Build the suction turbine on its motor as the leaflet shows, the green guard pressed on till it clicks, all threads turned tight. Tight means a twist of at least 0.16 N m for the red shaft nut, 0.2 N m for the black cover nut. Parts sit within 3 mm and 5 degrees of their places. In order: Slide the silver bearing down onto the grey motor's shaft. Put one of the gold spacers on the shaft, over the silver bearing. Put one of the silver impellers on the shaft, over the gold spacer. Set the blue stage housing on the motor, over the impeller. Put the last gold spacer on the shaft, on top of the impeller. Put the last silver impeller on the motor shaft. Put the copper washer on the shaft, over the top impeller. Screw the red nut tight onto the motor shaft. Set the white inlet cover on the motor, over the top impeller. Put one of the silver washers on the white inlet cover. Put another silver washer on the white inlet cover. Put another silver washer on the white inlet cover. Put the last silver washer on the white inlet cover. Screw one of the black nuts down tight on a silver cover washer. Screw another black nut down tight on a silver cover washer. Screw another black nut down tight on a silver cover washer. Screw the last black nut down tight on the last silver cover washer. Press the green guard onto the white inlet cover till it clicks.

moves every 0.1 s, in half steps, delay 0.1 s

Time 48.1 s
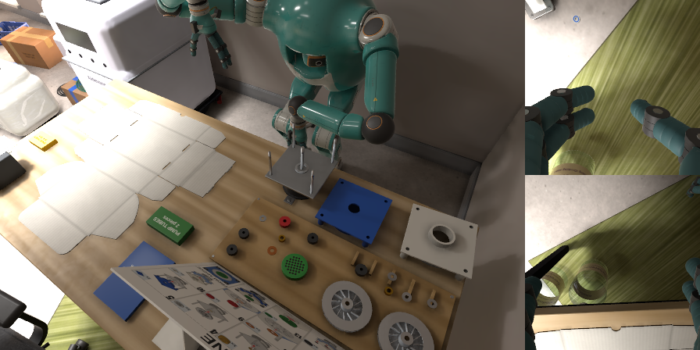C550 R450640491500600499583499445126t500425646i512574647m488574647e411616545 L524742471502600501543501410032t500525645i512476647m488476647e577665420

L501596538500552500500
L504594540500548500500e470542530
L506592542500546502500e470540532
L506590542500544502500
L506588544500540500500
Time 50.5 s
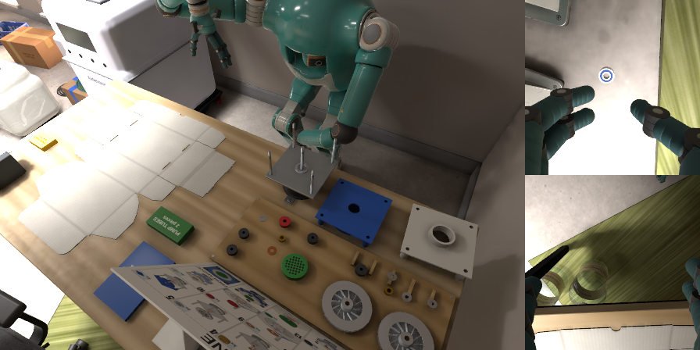C550 R450640491500600499583499445126t500425646i512574647m488574647e411616545 L531811506501600501470501405032t500525645i512476647m488476647e564704459

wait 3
Lt500507503i500493502m500493502
Lt500523505i500477504m500477504
Lt500537503i500461502m500461502
Lt500540498i500461498m500460498
Li500472496m500472496
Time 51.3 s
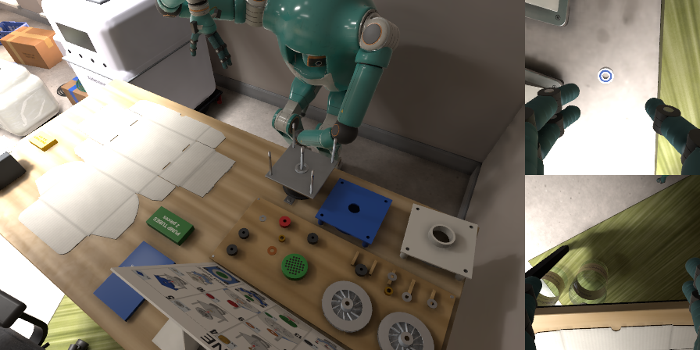C550 R450640491500600499583499445126t500425646i512574647m488574647e411616545 L531811506501600501470501405075t500547650i512454651m488454651e565704459

Lt500515495m500486496
Li500494498
Lt500502499
Lt500496500i500503500m500503500
Lt500487500i500512500m500512500
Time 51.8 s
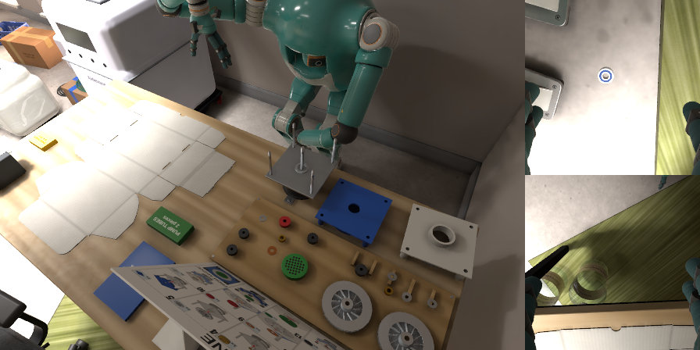C550 R450640491500600499583499445126t500425646i512574647m488574647e411616545 L531811506501600501470501405126t500575645i512426647m488427647e565704459

L500502500m500512500
Lt500490499i500510499m500511499
L500502500t500493499i500510499m500511499
L502504500t500495500i500511500m500512500
L502506502t500495500i500512500m500513500
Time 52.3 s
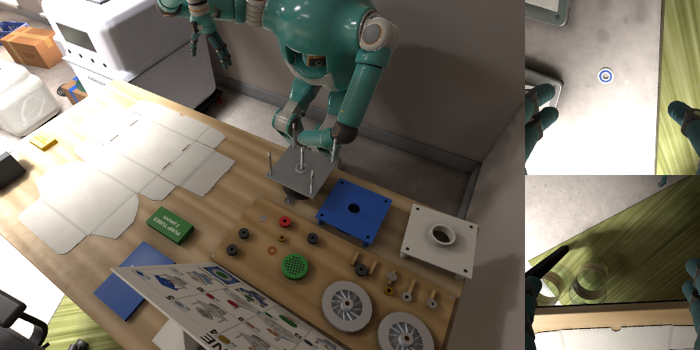C550 R450640491500600499583499445126t500425646i512574647m488574647e411616545 L531811506501600501470501405099t500559645i512442647m488443646e564704459

L500506502t500494500i500512498m500513495
L500506502t500492500i500512493m500512490
L502506502t500491500i500513487m500513485
L502506502t500491497i500512486m500511489
L502508502t500491494i500510491m500510494
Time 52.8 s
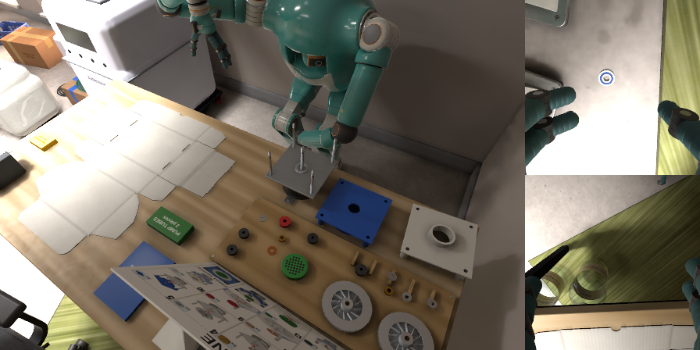C550 R450640491500600499583499445126t500425646i512574647m488574647e411616545 L531813507501600501470501405068t500549645i512463640m488465637e565705461

L502510502t500491490i500505496m500503498
L502508502t500487487i500503499m500504500
L502508502t500489490i500504500m500502500
L502510500t500492495i500503500m500502500
L500510500t500498501i500501500
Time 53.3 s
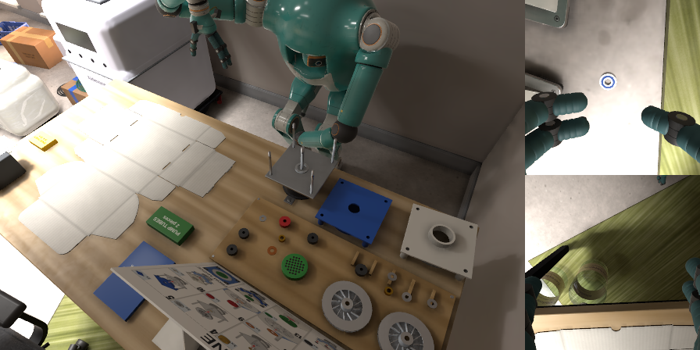C550 R450640491500600499583499445126t500425646i512574647m488574647e411616545 L532815507501600501470501405040t500531631i512473631m488474631e565705462

L502510502i500505498m500506498
L502510502t500505501i500501500m500501500
L502510502t500496498i500501500m500501500
L502508502t500496498i500498501m500498501
L502508502
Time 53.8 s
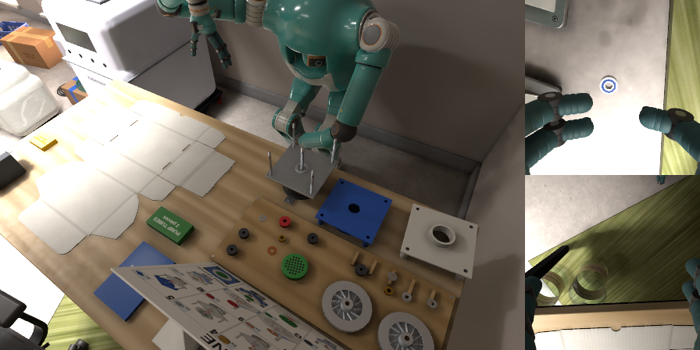C550 R450640491500600499583499445126t500425646i512574647m488574647e411616545 L532818507501600501470501405036t500530631i512476630m488477630e565706465

L502508502i500499500
L502508502m500499500
L500508500
L500508500
L502506500
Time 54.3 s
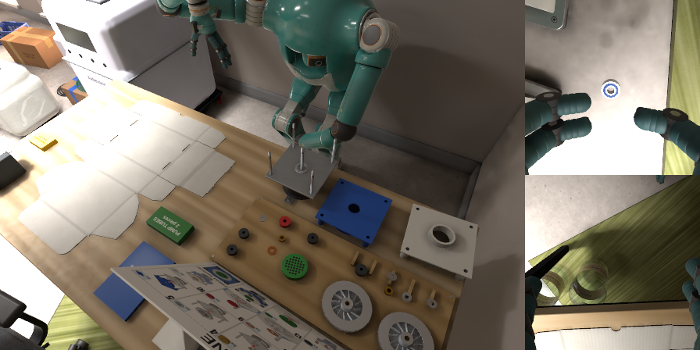C550 R450640491500600499583499445126t500425646i512574647m488574647e411616545 L533820508501600501470501405034t500526630i512475631m488475631e565707467

L502506502
hold
L502504502
hold
L500502500
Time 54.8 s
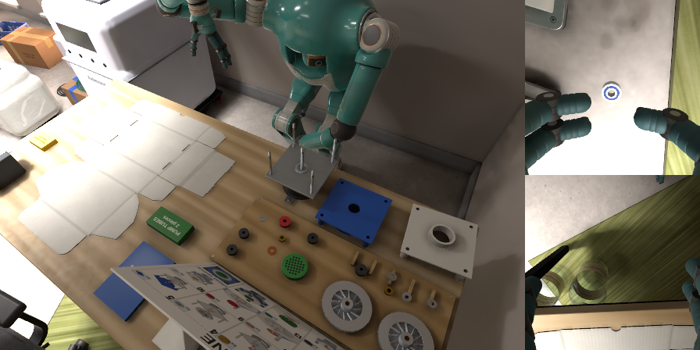C550 R450640491500600499583499445126t500425646i512574647m488574647e411616545 L533821508501600501470501405034t500526630i512475631m488475631e565708468

hold
hold
hold
Le486494500
Le477490497
Le475490497
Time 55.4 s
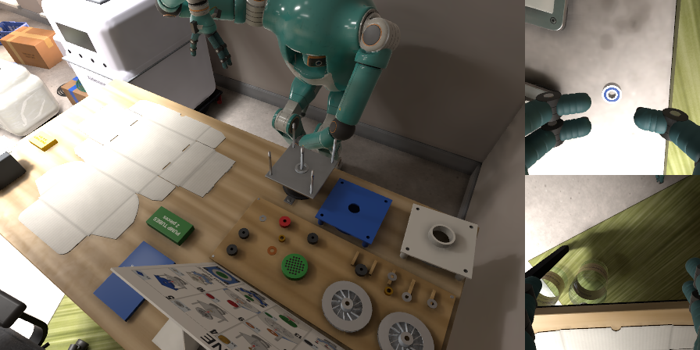C550 R450640491500600499583499445126t500425646i512574647m488574647e411616545 L533822508501600501470501405034t500526630i512475631m488475631e564707468

L500502500500500498500
L500508500
L500514500
L500522498
L502526498
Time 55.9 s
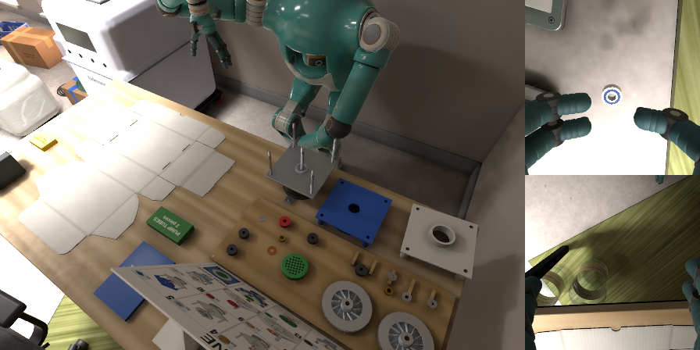C550 R450640491500600499583499445126t500425646i512574647m488574647e411616545 L533824508501600501470501405034t500526630i512475631m488475631e561706470

L500528502
L500526500
L500518500
L500512498e492502513
L500508502e489500508
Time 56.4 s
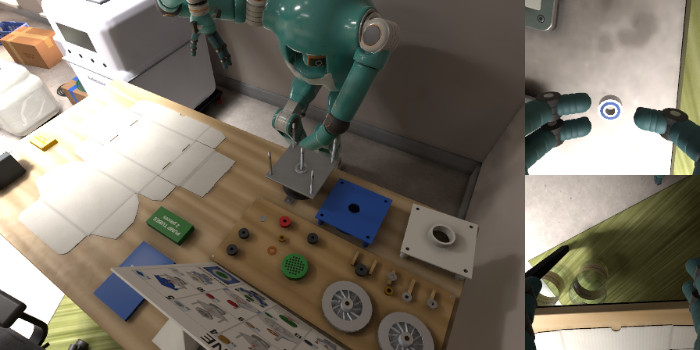C550 R450640491500600499583499445126t500425646i512574647m488574647e411616545 L533830508501600501470501405034t500526630i512475631m488475631e561709477

L500506500e491498505
Le496498503
hold
hold
Lt500495500i500505500m500505500
hold
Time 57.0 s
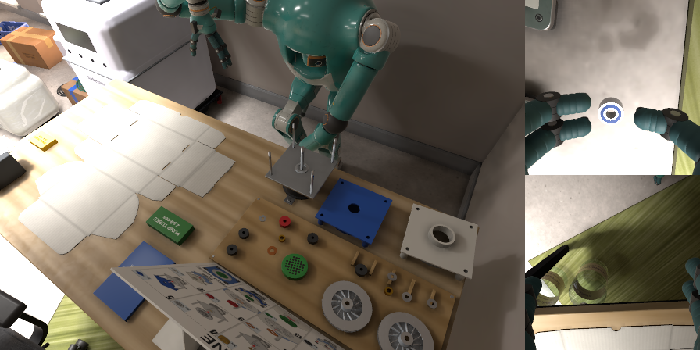C550 R450640491500600499583499445126t500425646i512574647m488574647e411616545 L533831508501600501470501405034t500526630i512475631m488475631e559709479

Li500505500m500505500
Lt500497500i500505500m500505500
Li500505500m500505500
Lt500497500i500505500m500505500
Lt500497500i500505500m500505500
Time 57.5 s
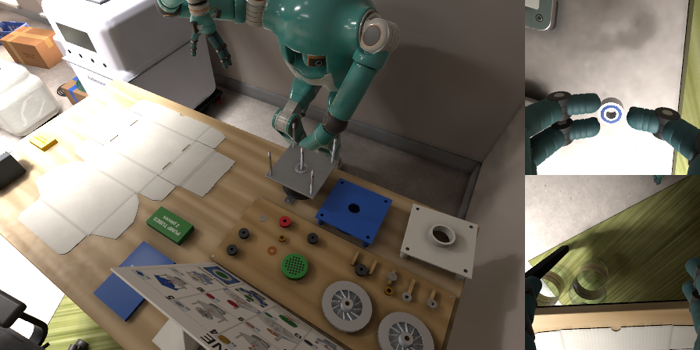C550 R450640491500600499583499445126t500425646i512574647m488574647e411616545 L533831508501600501470501405020t500520630i512483631m488483631e559709479

Lt500496500i500505500m500505500
Lt500496500i500505500m500505500
Lt500496500i500505500m500505500
Lt500499498i500501499m500501499
Lt500497497i500502498m500502498
Lm500503497
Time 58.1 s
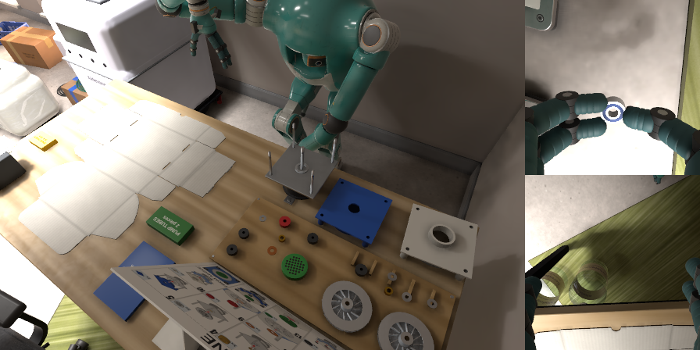C550 R450640491500600499583499445126t500425646i512574647m488574647e411616545 L533831508501600501470501405012t500517631i512488631m488488632e559709479

Lt500496498i500504498m500505498
hold
hold
hold
hold
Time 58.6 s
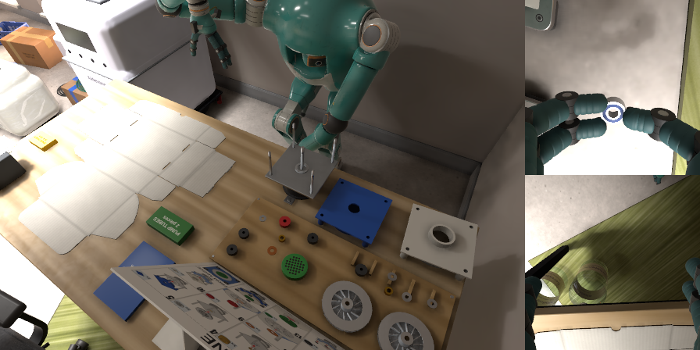C550 R450640491500600499583499445126t500425646i512574647m488574647e411616545 L533831508501600501470501405012t500517629i512488631m488488631e559709479

L500498500
L500494500
L500490500
L500490498
L500488498
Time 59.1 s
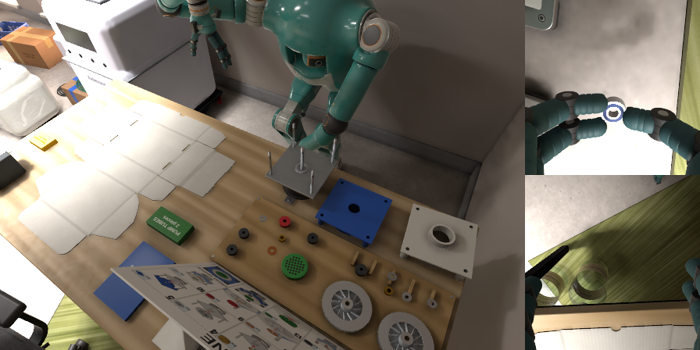C550 R450640491500600499583499445126t500425646i512574647m488574647e411616545 L533830508501600501470501405012t500517629i512488631m488488631e559708477

L500484500
L500484500
L500486500
L500490502
L500496500
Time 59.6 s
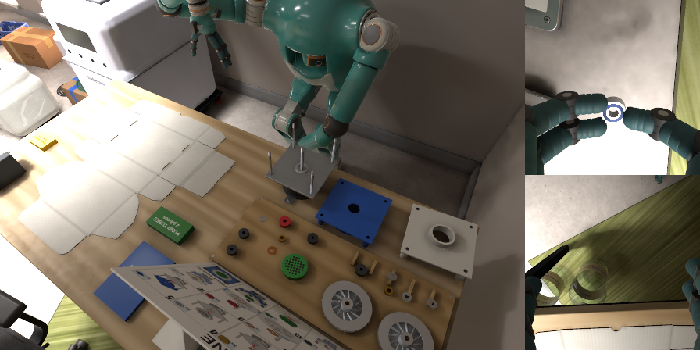C550 R450640491500600499583499445126t500425646i512574647m488574647e411616545 L533826508501600501470501405012t500517629i512488631m488488631e559707472

hold
hold
L499488494
L498474486
L497466478
L497460476
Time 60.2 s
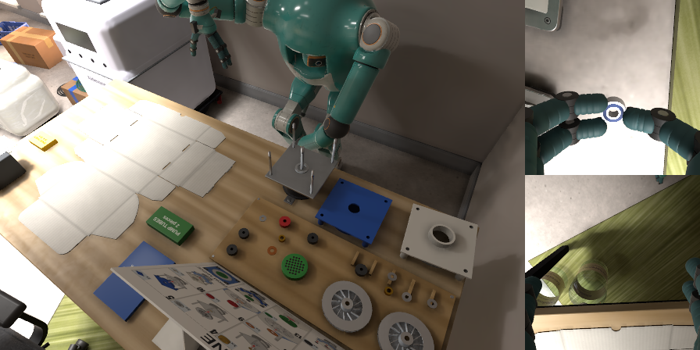C550 R450640491500600499583499445126t500425646i512574647m488574647e411616545 L533823506501600501470501405012t500517629i512488631m488488631e559705468

L496454470
L495448466e492464441
L492442461
L492438457
L491432453
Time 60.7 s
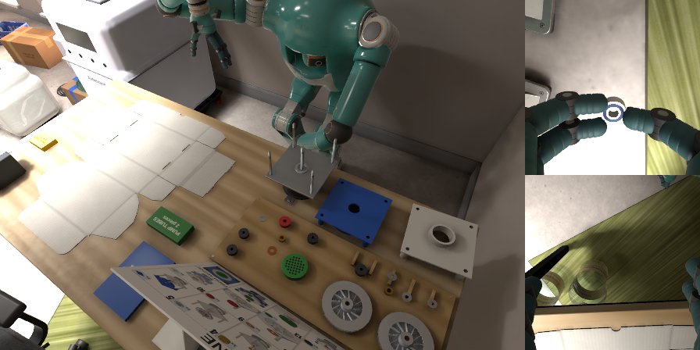C550 R450640491500600499583499445126t500425646i512574647m488574647e411616545 L532809497501600501470501405012t500517629i512488631m488488631e558697452

L489428449
L489424447500498500500t500496499i500504498m500505497
L490422445500494500500
L490418445500490500500e506430443
L490414445500486500500
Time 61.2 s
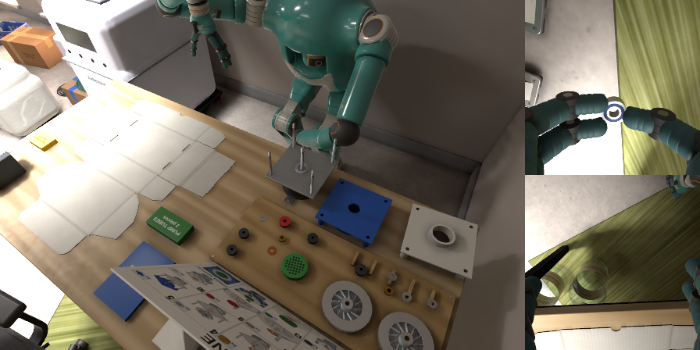C550 R450640491500600499583499445126t500425646i512574647m488574647e411616545 L529789483501600501472501404011t500517630i512488631m488489631e559681435

L492412447502484498500
L495410448502482498500
L495406450500480500500
L497404452500480500500
L500404454500478500500e530420468
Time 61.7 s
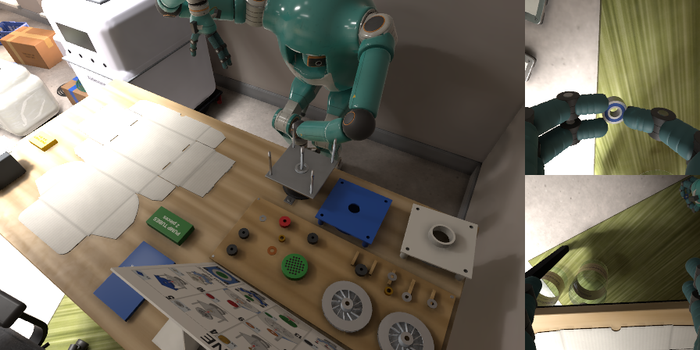C550 R450640491500600499583499445126t500425646i512574647m488574647e411616545 L526764468501600502488502401011t500517631i512489630m488489631e564661421

L502404457500476500500
L505402461500476498500
L507400465500476498500
L509400466500474498500
L510402468500474500500
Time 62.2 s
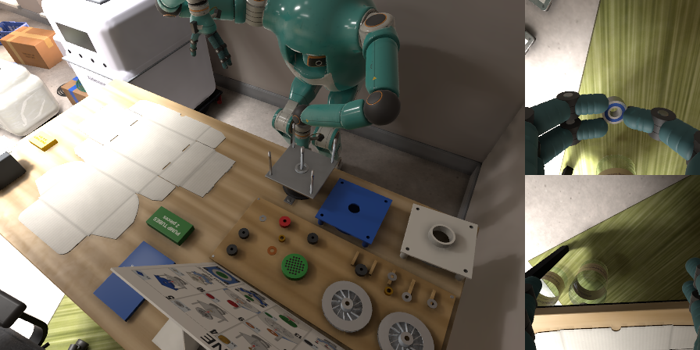C550 R450640491500600499583499445126t500425646i512574647m488574647e411616545 L527737457501600501510501400011t500517631i512489630m488489631e575640413

L510402470500474500500e544430498
L512402472500472498500e548428499
L512402474500472500500e551436505
L513404476500474500500e548442509
Re500500498 L512406474500474498500e546446512
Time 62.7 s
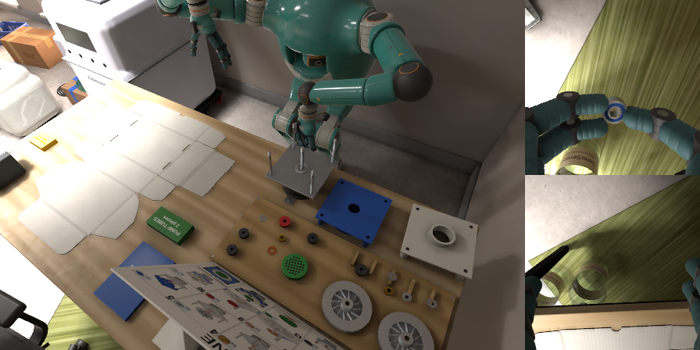C550 R450640491500600499583499445126t500425646i512574647m488574647e411616545 L530709448500600501535501407011t500517631i512489630m488489631e589621413

L513408476502472498500e546454514
L513412476502472500500e545460516
L511414474500474500500e539464517
L509416475500476498500e532466516
L509418475500476498500e527468516
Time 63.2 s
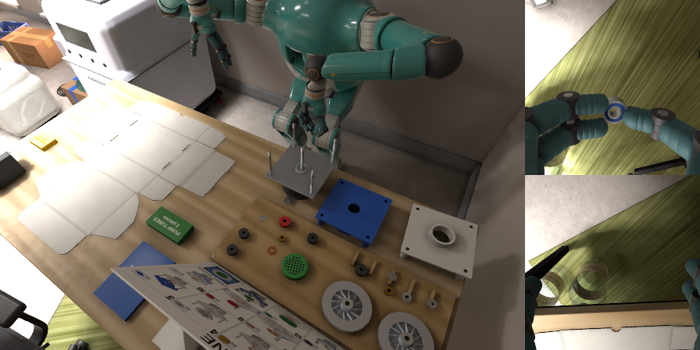C550 R450640491500600499583499445126t500425646i512574647m488574647e411617545 L533683441500600502558501419011t500517631i512489630m488489631e602608417

L509422475500476500500t500495497m500503498e525470517
L507428477500478500500e520478513
L505432477500480500500
L505436475500480498500
L503440475500480498500
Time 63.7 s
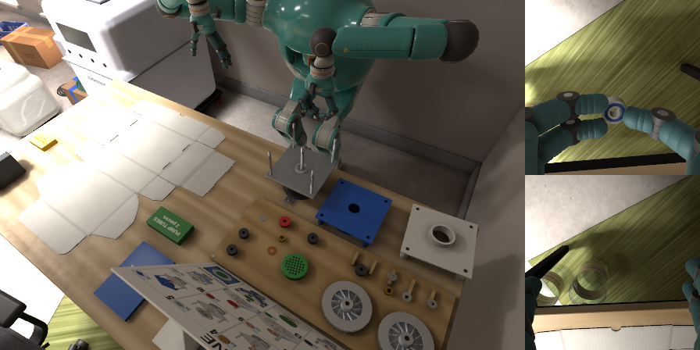C550 R450640491500600499583499445126t500425646i512574647m488574647e411617545 L535662435500600502574501433011t500517630i512489630m488489630e608601421

L503446479500482500500
L501452482500486500500
L501458482500490500500
L500466484
L500472488500498500500
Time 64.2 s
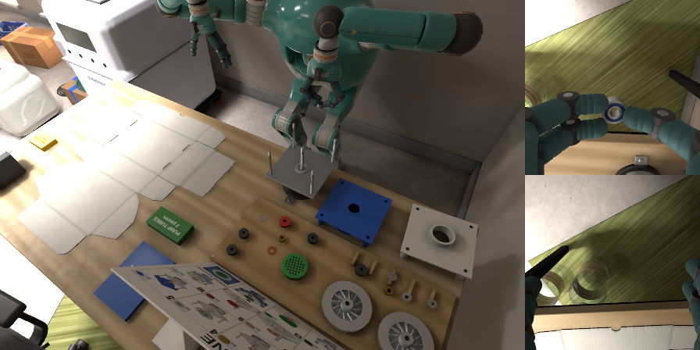C550 R450640491500600499583499445126t500425646i512574647m488574647e411617545 L535648429500600502583501445011t500517630i512489630m488489630e609598422

L501482494e498502498
hold
hold
hold
hold
R500496500e501492504 L500496500498500500500e495504497
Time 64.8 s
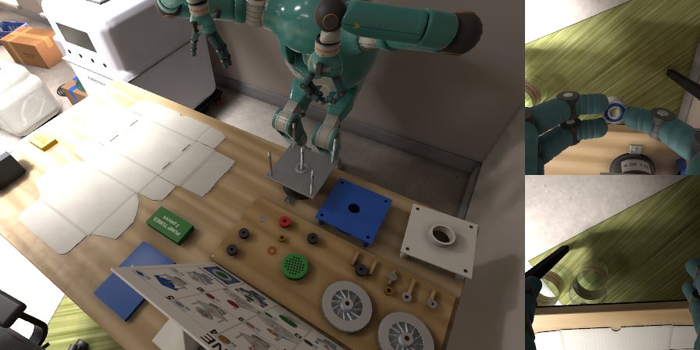C550 R450640491500600499583499445126t500425646i512574647m488574647e411617545 L536644427500600502584501446011t500517630i512489630m488489630e609598422

R500482502e503478506 L500482500e492510489
R500466502e505466505 L500468502e490506487
R502456502e507456505 L500456502e489494491
R500448500e508454501 L500446500e485490492
R500448500e506454501 L500448500e487486496
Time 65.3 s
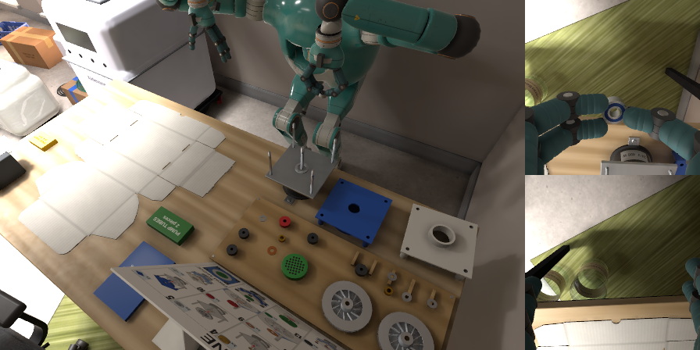C550 R450633491500600499583499444126t500425646i512574647m488574647e412610546 L536637427500600501584501446011t500517630i512489630m488489630e607598420

R500462500e505464503 L500464500e492486497
R500468500e505466503 L500468498e494484497
R500462498e505460505 L498462498m500502499e492482497
R500460498e505458503 L500460500e490484497
R500462500e505460505 L500462500e487488496
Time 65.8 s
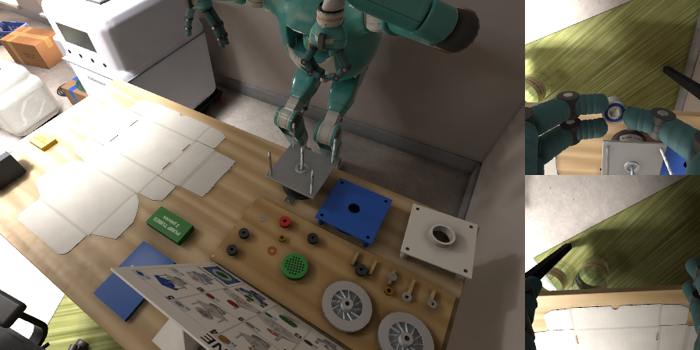C550 R450621491500600499583499445126t500425646i512574647m488574647e414598547 L535625427500600501584501446011t500517630i512489630m488489630e604594419

R498472500e503462508 L500472498e490490497
R498488498e501478506 Le490504497
hold
hold
hold
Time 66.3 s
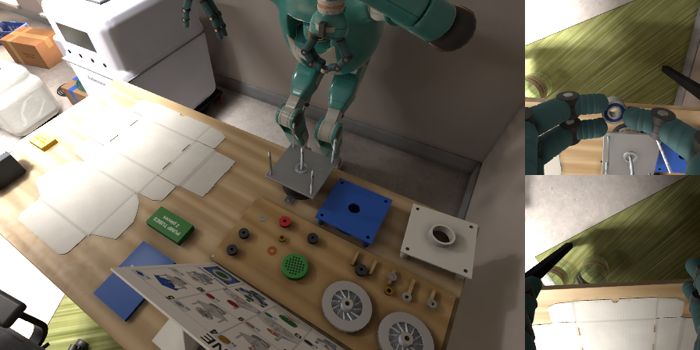C550 R450615491500600499583499445126t500425646i512574647m488574647e414591548 L536619427501600502584500446011t500517630i512489630m488489631e602593418

hold
L492504499
L482512499e488494500
L467522497e486488500
L457530494e478480501
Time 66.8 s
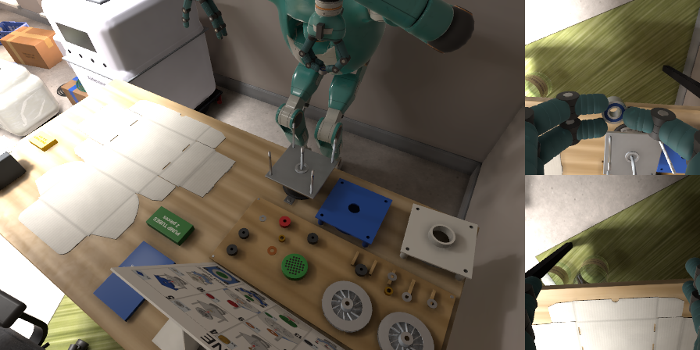C550 R450615491500600499583499445126t500425646i512574647m488574647e414591548 L534620427501600501584500446011t500517630i512489630m488489631e600593418

L442540490e466478501
L432550487500500500500e456482500
L425556482e443500498
L420558475e435518497
L421560467
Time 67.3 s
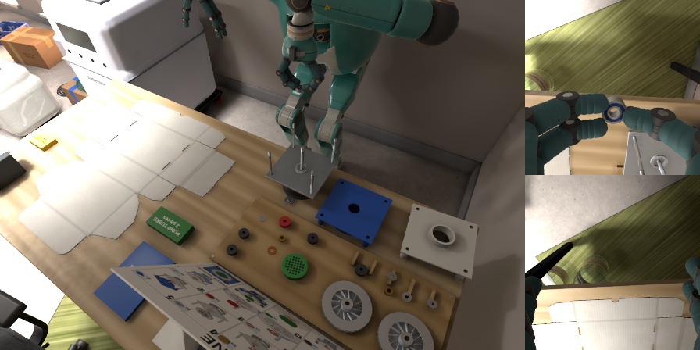C550 R450615491500600499583499445126t500425646i512574647m488574647e414591548 L517633424501600502584500446011t500517630i512489630m488489631e589589418

L424562460
L431564453
L438564446
L446562443t500494497m500502500
L453560442
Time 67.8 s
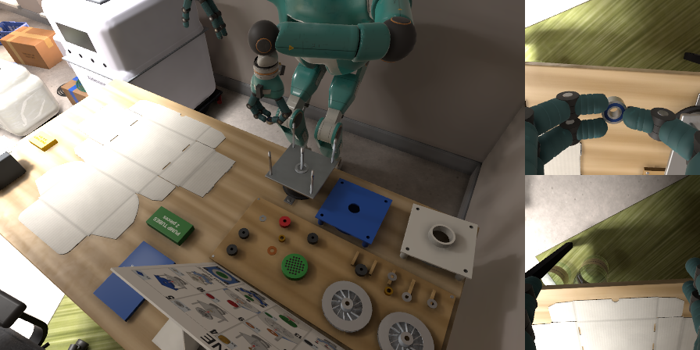C550 R450615491500600499583499445126t500425646i512574647m488574647e414591548 L497650412501600502584500446011t500517630i512488630m488489631e570598419

L462554447
L471548454
L479542465
L484536474
L488526484
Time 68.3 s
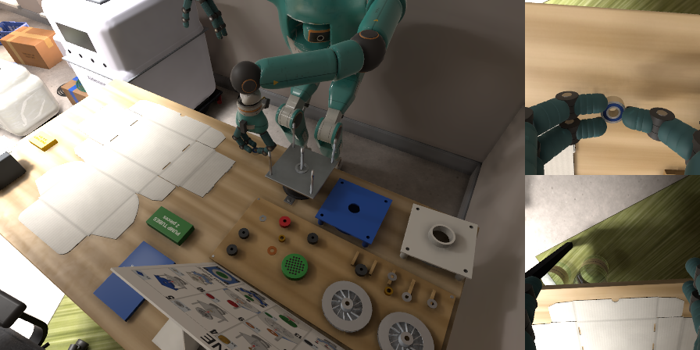C550 R450615491500600499583499445126t500425646i512574647m488574647e414591548 L487665399501600502584500446011t500516630i512488631m488488632e557606423

L493520491
L497516496
L500512498t500496498i500503499
L500506500t500499499i500501499m500501499
L500502500t500501500i500499500m500499500
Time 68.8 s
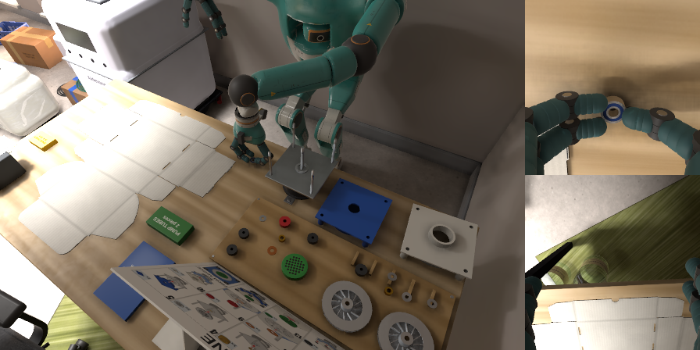C550 R450615491500600499583499445126t500425646i512574647m488574647e414591548 L486670396501600501584500446011t500516630i512488631m488488632e554609425

L500500500t500502500i500498500m500498500
Lt500504500i500496500m500496500
Lt500510500i500489500m500488499
Li500489500m500488499
Lt500505500
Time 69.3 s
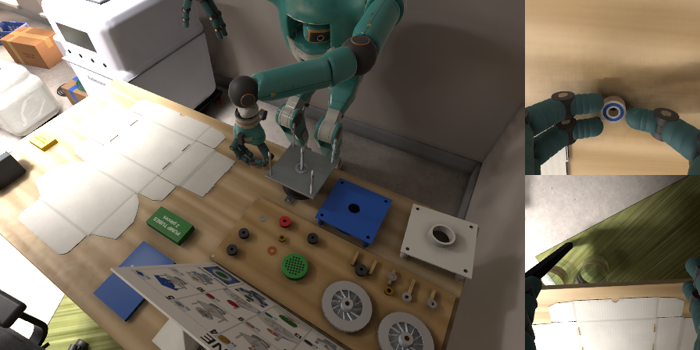C550 R450615491500600499583499445126t500425646i512574647m488574647e414591548 L486671397500600501584500446021t500521630i512483631m488483631e554609425

Lm500496500
L500496500m500499500
L500488500t500500499
L500478500
L496464503
